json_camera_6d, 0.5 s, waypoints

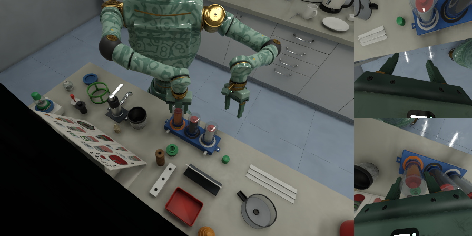R 6 -35 939, -2 57 82, 100 5 -1, 56. L 259 -34 905, 4 81 59, -49 -50 71, 72. Base. Camera 898, 3 -57 -82
{"right": {"position": [0.006, -0.035, 0.939], "rotation": [0.049, -0.820, 0.571, 0.999, 0.054, -0.008], "gripper": 0.056}, "left": {"position": [0.259, -0.034, 0.905], "rotation": [-0.873, 0.314, -0.374, -0.487, -0.503, 0.714], "gripper": 0.072}, "base": [0.000, 0.000, 0.000]}

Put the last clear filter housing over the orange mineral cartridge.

{"right": {"position": [0.008, -0.029, 0.932], "rotation": [0.893, -0.365, 0.264, 0.450, 0.728, -0.517], "gripper": 0.048}, "left": {"position": [0.259, -0.032, 0.905], "rotation": [-0.873, 0.315, -0.373, -0.487, -0.508, 0.710], "gripper": 0.072}, "base": [0.000, 0.000, -0.001]}
